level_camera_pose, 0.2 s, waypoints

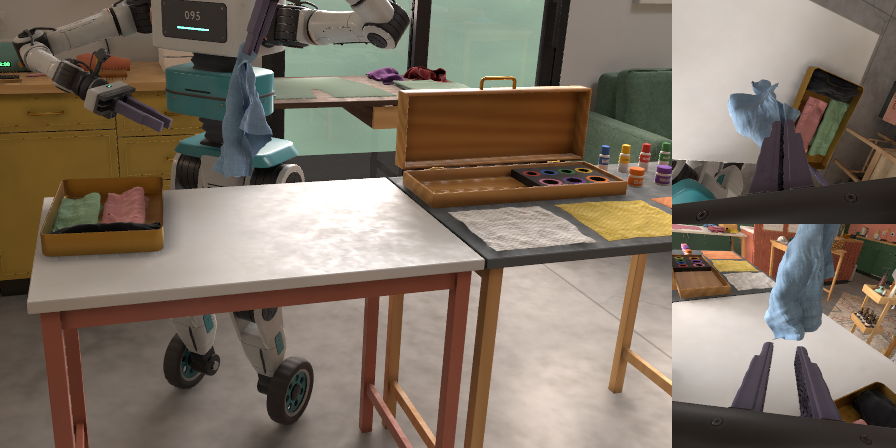R -389 413 1749, 89 34 -30, -32 0 -95, 27. L -169 221 1624, -32 94 -9, -70 -30 -65, 2. Base. Camera 618, 1 35 94, 100 -3 0
R403603687589534470468500405027 L458555656468594491430470435002 B500500500

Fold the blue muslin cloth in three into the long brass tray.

R403603687589535470468501405027 L458556656469595490429470436001
